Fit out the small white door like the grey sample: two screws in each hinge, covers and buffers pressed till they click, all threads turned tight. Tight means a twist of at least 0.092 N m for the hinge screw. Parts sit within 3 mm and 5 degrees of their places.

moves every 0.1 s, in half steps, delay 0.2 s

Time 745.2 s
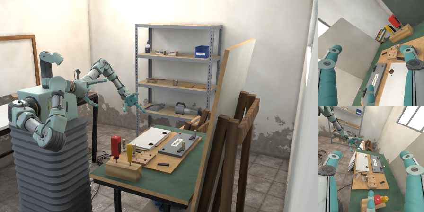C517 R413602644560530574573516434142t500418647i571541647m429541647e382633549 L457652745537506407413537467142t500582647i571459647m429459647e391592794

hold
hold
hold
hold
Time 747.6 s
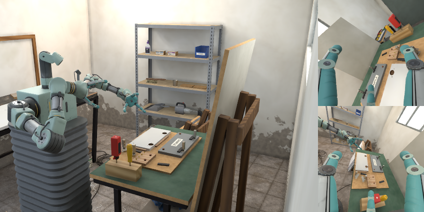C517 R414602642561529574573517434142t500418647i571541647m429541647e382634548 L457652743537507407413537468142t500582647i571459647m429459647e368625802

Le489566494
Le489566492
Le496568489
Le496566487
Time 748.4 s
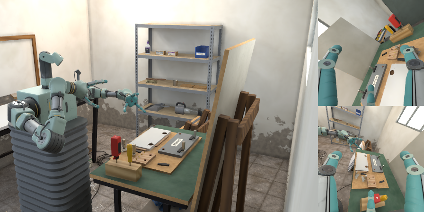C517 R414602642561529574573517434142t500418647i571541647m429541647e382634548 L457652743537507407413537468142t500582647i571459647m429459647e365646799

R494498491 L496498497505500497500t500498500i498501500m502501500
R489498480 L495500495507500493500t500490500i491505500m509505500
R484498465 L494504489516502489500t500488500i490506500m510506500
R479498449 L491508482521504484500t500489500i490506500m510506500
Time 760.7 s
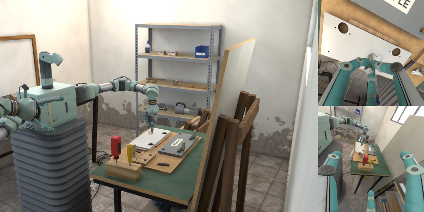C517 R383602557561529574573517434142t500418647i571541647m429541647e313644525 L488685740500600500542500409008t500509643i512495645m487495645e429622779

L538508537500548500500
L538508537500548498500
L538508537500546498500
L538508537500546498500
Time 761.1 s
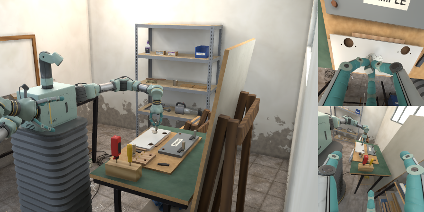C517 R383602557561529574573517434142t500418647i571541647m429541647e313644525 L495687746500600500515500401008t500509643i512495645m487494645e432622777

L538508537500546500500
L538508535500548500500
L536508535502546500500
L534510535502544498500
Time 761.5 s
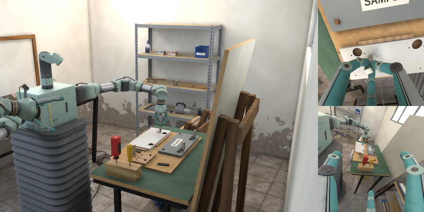C517 R383602557561529574573517434142t500418647i571541647m429541647e313644525 L503689753500600500487500401008t500509643i512495645m487494645e435622773

L531510532500540498500
L526510527500534498500
L515508517500522500500
L508506510500514500500t500490494i472509481m529508481
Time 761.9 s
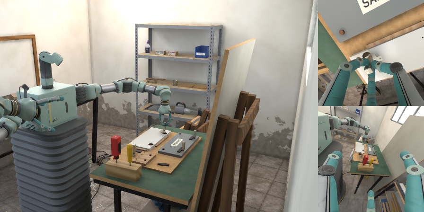C517 R383602557561529574573517434142t500418647i571541647m429541647e313644525 L509691758500600500463500407008t500509643i512495645m487494645e439623769

hold
L500500502
Lt500491495i473508483m528508482
hold
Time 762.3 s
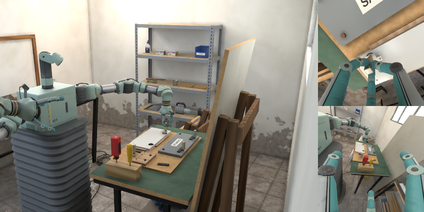C517 R383602557561529574573517434142t500418647i571541647m429541647e313644525 L510693759500600500457500410008t500508643i512495645m487494645e440623767

hold
Li472508482
hold
L496494499
hold
L496494499
hold
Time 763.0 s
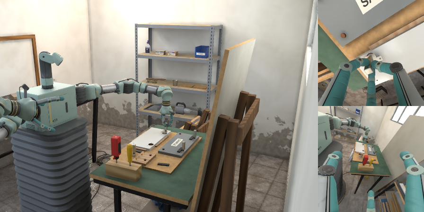C517 R383602557561529574573517434142t500418647i571541647m429541647e313644525 L510693759500600500457500410008t500509643i512495645m487494645e440623767

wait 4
L500498498506498503500
L503500494511498508500
L505502493514498511500t500492496
L505502493514498511500
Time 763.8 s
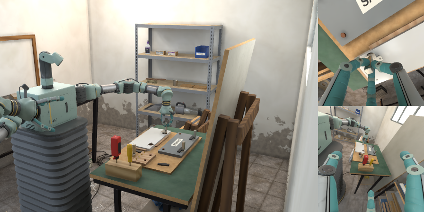C517 R383602557561529574573517434142t500418647i571541647m429541647e313644525 L510693759498600502458501409008t500509643i512495645m487494645e442623766

L503504496
L498504498
L496504501498500498500
L493504503497500493500
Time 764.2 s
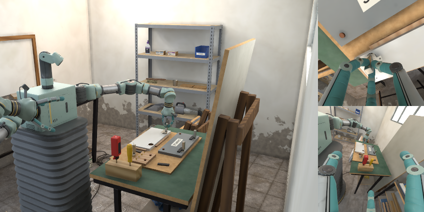C517 R383602557561529574573517434142t500418647i571541647m429541647e313644525 L511694759493599509459505409008t500509644i512495645m487494645e446623760

L491504504496500489500
L489504502494500487500
L492504501
L494504501497500493500
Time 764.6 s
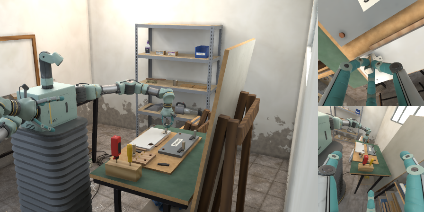C517 R383602557561529574573517434142t500418647i571541647m429541647e313644525 L511695759498600507459505409008t500509644i512495645m487494645e442624765

L496504501i472507482
L498504500
hold
L498500500
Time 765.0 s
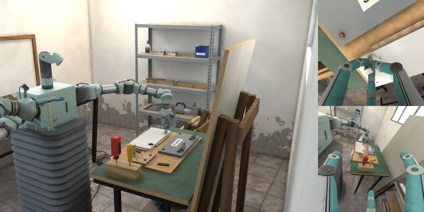C517 R383602557561529574573517434142t500418647i571541647m429541647e313644525 L510696759501600505459505409008t500509644i512495645m487494645e441624767

hold
Lm529507482
Lt500493496
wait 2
Lt500496498i486505492m515505492
Lt500500501i499500500m501500500
Lt500502500i501499500m499499500
Lt500503500i502499500m498499500
Lt500504500i502498500m498498500
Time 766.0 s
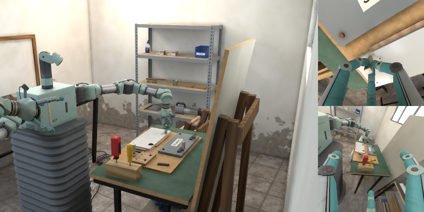C517 R383602557561529574573517434142t500418647i571541647m429541647e313644525 L510696759501600505459505409011t500510644i514494646m485493646e441624767

Lt500510501i507495500m493495500
Lt500514502i510492501m490492501
Lt500512502i508494501m492494501
Lt500508502m496497501
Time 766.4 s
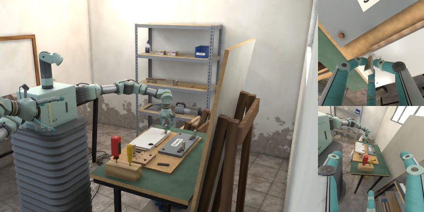C517 R383602557561529574573517434142t500418647i571541647m429541647e313644525 L510697759501600505459505409027t500519645i520490646m480489646e441625767

Lt500504501
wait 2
L498492500t500501500
L496486499
L496474499
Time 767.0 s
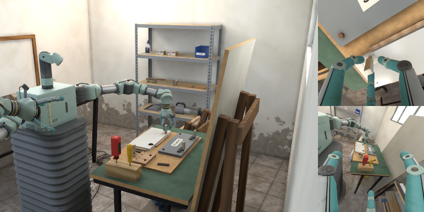C517 R383602557561529574573517434142t500418647i571541647m429541647e313644525 L510697759501600505459505409039t500527647i524486646m476486647e441625767

L494460497498498498500
L490452490499494496500
L483450481500488490500
L475456467499480486500
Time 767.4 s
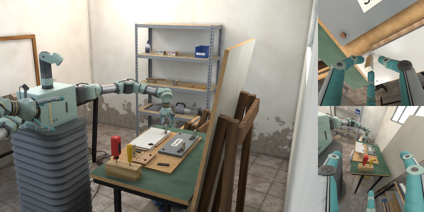C517 R383602557561529574573517434142t500418647i571541647m429541647e313644525 L510694759501600505459505409040t500528647i524486646m476486647e440623767

L469466456498474479500
L465474447496468477500
L462480442494466475500
L460482440493464472500
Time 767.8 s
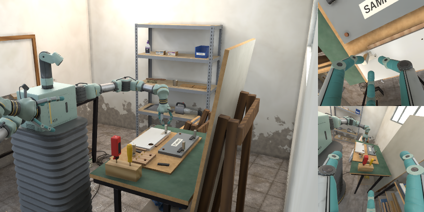C517 R383602557561529574573517434142t500418647i571541647m429541647e313644525 L506686753510599505471508404040t500528647i524486646m476486647e433621775

L458484440491464472500
L458486440489464472500
L458484440489464474500
L460486440487466473500
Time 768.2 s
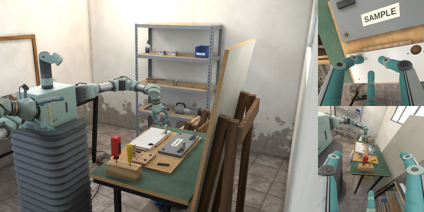C517 R383602557561529574573517434142t500418647i571541647m429541647e313644525 L500683742526596505494507400040t500528647i524486646m476486647e427622781

L460484440485466473500
L460486440485466473500
L458484440482466474500
L460486440482468476500
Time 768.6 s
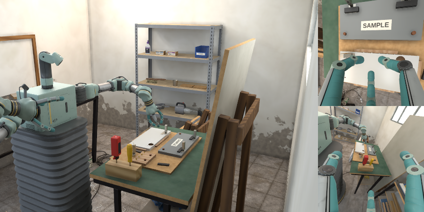C517 R383602557561529574573517434142t500418647i571541647m429541647e313644525 L494681732541591505515498401040t500528647i524486646m476486647e424623783

L460488440481468480500
L462494438480468488500
Re500500500 L462498440480468498500e538492468
L464504441480468509500
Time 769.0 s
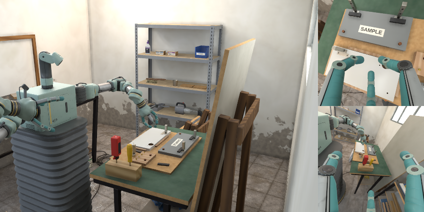C517 R383602557561529574573517434142t500418647i571541647m429541647e313644525 L488678721552585505533485407040t500528647i524486646m476486647e427623781

L464506441481468515500
L464512441480466521500
L464514441482466523500
L466514441483466525500
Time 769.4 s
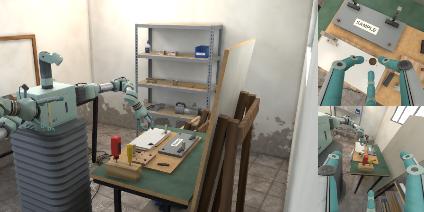C517 R383602557561529574573517434142t500418647i571541647m429541647e312644525 L481679710547588504551476417040t500528647i524486646m476486647e434622774

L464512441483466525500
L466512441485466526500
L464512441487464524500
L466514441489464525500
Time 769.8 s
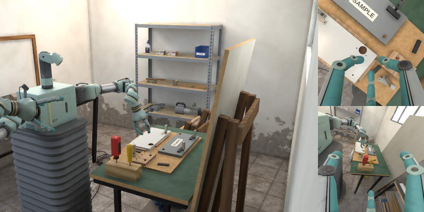C517 R383602557561529574573517434142t500418647i571541647m429541647e312644525 L475682700533594503570477433040t500528647i524486646m476486647e442623766

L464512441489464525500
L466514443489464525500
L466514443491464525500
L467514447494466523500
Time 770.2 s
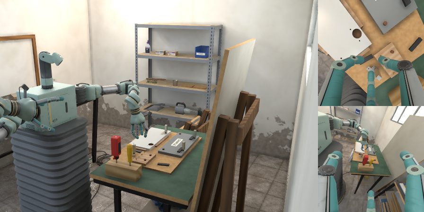C517 R383602557561529574573517434142t500418647i571541647m429541647e312644525 L469685689518598502586485451040t500528647i524486646m476486647e448625756

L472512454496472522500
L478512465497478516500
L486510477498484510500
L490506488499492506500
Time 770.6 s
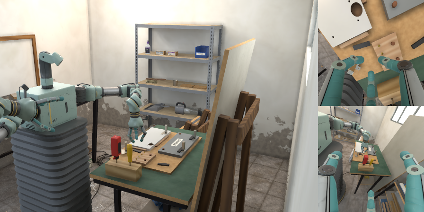C517 R383602556561529574573517434142t500418647i571541647m429541647e312644525 L463688680504600501595497470040t500528647i524486646m476486647e452628749

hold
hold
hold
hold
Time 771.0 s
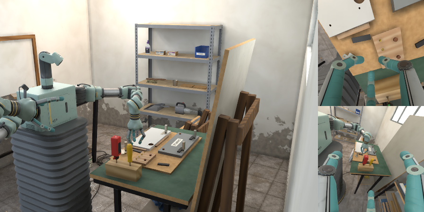C517 R383602557561529574573517434142t500418647i571541647m429541647e312644525 L462689677500600501597500475040t500528647i524486646m476486647e453629747

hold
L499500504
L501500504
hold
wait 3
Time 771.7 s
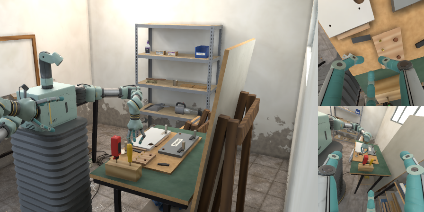C517 R383602557561529574573517434142t500418647i571541647m429541647e312644525 L462690678500600501597500474040t500528647i524486646m476486647e452629747

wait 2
L495494503500498500500
L493492505500494500500
L486488512500490500500
L479490516498484500500
L467492525498476500500e489494525
L460496529500470500500e487500528
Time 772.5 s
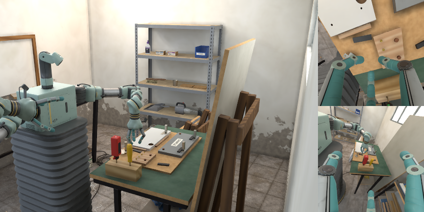C517 R383602556561529574573517434142t500418647i571541647m429541647e312644525 L461689678500600501598500478040t500528647i524486646m476486647e452629749

L455498535500466500500e484500532
L455498535500464500500e483510527
L460504531500468500500e484508530
L467504525500474500500
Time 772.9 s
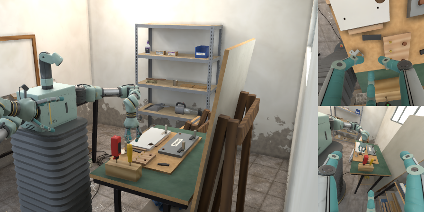C517 R383602557561529574573517434142t500418647i571541647m429541647e312644525 L454688683500600500600500496040t500528647i524486646m476486647e449629754

L476504518500482500500
L484502511
L493502507500496500500
L495500503
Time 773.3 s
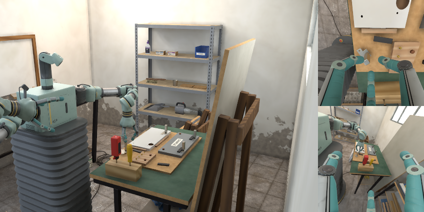C517 R383602557561529574573517434142t500418647i571541647m429541647e313644525 L449689687501600500599499511040t500528647i524486646m476486647e447630758

hold
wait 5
L500506502t500498499i497501499m504502499
L500516502500498500500t500491497i489506496m512507495
L498530502t500497499i496502499m505502498
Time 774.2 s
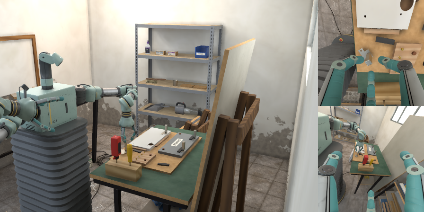C517 R383602557561529574573517434142t500418647i571541647m429541647e313644525 L448689688500600500599500512040t500528647i524486646m476486647e447630758

L498536500t500490497i488507495m512507495
L498536502t500501501i501500501m499499501
L500528502t500493498i491505497m509505497
Lt500505503i507495504m493495504
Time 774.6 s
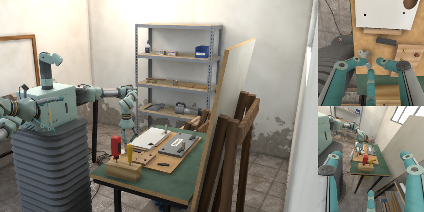C517 R383602557561529574573517434142t500418647i571541647m429541647e313644525 L448695687500600500599500513021t500520644i515491643m485492643e447633758

Lt500504502i508495504m492494504
Li509493504m490493504
Li504498501m496497501
Lt500491500i491505499m509505499
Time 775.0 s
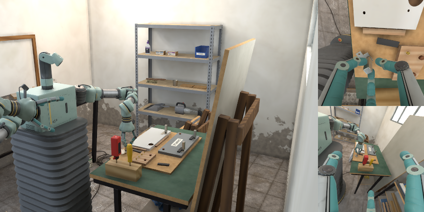C517 R383602557561529574573517434142t500418647i571541647m429541647e313644525 L448697688500600500599500513031t500523646i521488647m480488647e446635758

Lt500497499i494504498m506504498
Lt500491496i486508494m514508494
Lt500495500i495503500m504503500
Lt500498501i500500501m498499501
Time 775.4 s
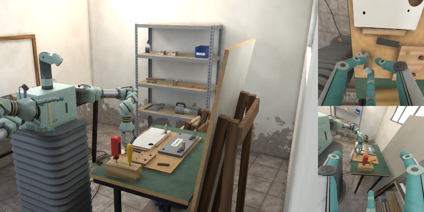C517 R383602557561529574573517434142t500418647i571541647m429541647e313644525 L448697688500600500599500513022t500519646i517490646m483490646e446635758

Lt500500502i503497501
Lt500499499i496501498m504501498
Lt500491495i485508492m515508492
Lt500483491i476513486m524514486
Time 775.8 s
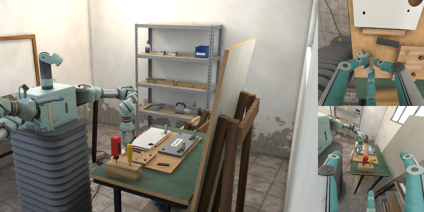C517 R383602557561529574573517434142t500418647i571541647m429541647e313644525 L448697688500600500599500513019t500515646i516491646m483491646e446634758

Lt500483490i474513483m525514483
Lt500487492m525511484
hold
Lt500488493
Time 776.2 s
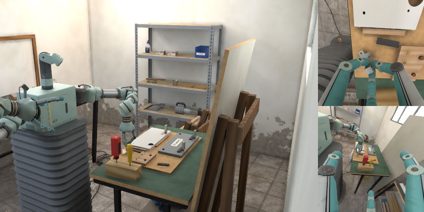C517 R383602557561529574573517434142t500418647i571541647m429541647e313644525 L448697688500600500599500513009t500509643i513496645m486495645e446634758

hold
hold
L502492502500502500500
L509484506500504500500
L525470517500510500500
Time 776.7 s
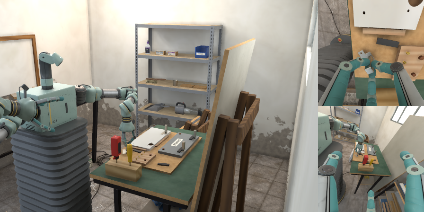C517 R383602557561529574573517434142t500418647i571541647m429541647e313644525 L448697688500600500599500513009t500509643i513496645m486495645e446634758

L544458526500518500500
L566448540500528500500
L582446550500536500500
L597456558500540500500i475510484m526509484
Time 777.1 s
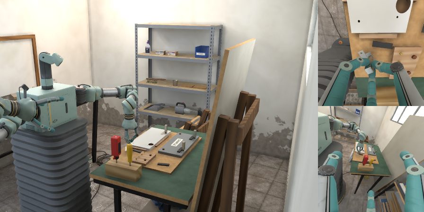C517 R383602557561529574573517434142t500418647i571541647m429541647e313644525 L455691691500600500600500503009t500509643i513496645m486495645e445630761

L603472559500542500500
L605496562500544500500
L603514559500544500500
L590528555500538498500
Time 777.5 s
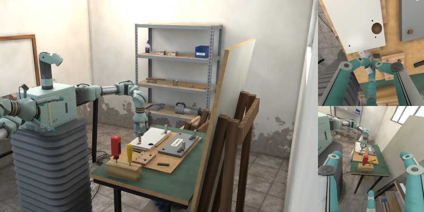C517 R383602557561529574573517434142t500418647i571541647m429541647e313644525 L473686701500600500598500479009t500509643i513496645m486495645e442626765

L573530544500530498500
L549524531500522498500
L529516518
L511508508500506498500
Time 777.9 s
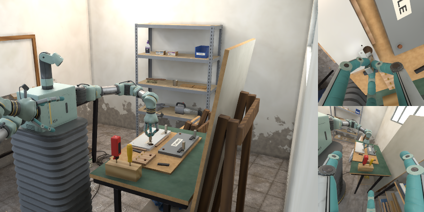C517 R383602557561529574573517434142t500418647i571541647m429541647e313644525 L487691709500600500592500460009t500509643i513496645m486495645e443627764

hold
hold
hold
hold
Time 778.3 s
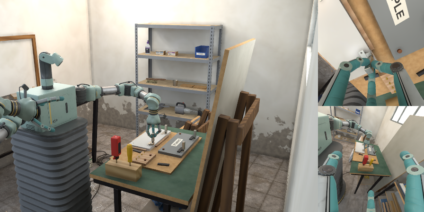C517 R383602557561529574573517434142t500418647i571541647m429541647e313644525 L489693710500600500590500457009t500509643i513496645m486495645e443627764

hold
Li474509484
L498496500
hold
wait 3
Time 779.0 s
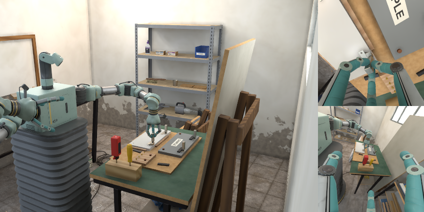C517 R383602557561529574573517434142t500418647i571541647m429541647e313644525 L489693710500600500591500458009t500509643i513495645m486495645e443627764

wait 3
Lt500489494i474509483m527509483
hold
hold
L500498500503498507500
L500500500508496514500
L502502498511496520500
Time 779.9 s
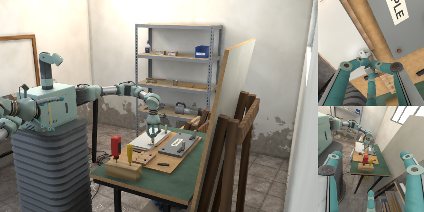C517 R383602557561529574573517434142t500418647i571541647m429541647e313644525 L489693710500600501591501458009t500509643i513495645m486494645e443627764

L502502498513496521500
L502504498509496516500
L500506500
L498506502
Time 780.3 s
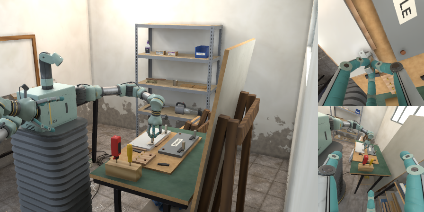C517 R383602557561529574573517434142t500418647i571541647m429541647e313644525 L489693710488599507591514461009t500509643i513495645m486494645e448627757

L493506503499500496500
L493504505496500491500i473508483m527509483
L491504504494500487500
L491506504494500489500
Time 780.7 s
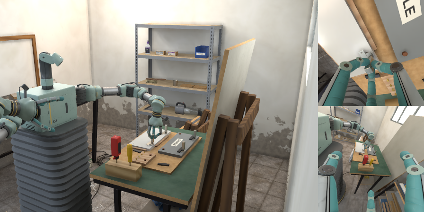C517 R383602557561529574573517434142t500418647i571541647m429541647e313644525 L489695710489599507591513461009t500509643i513495645m486494645e447627757

L493506503
L496506501
L498506502
hold
